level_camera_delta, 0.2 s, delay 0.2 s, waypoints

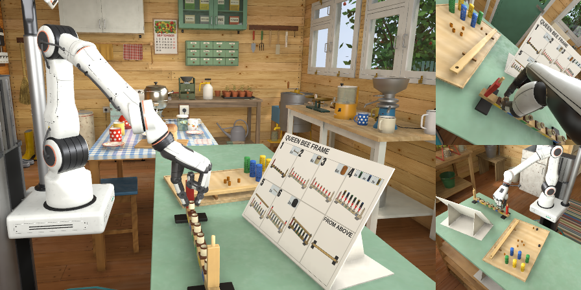R -74 404 997, 0 100 0, 98 0 21, 2, tips 22 49 177, 23 82 178, 9 63 91, -14 60 80, -31 59 73. Base. Camera 486, 0 23 97, 100 -1 0

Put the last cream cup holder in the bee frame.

R502504500500500500498t500503499i500498499m500500505r500499505l501498504 B501501501
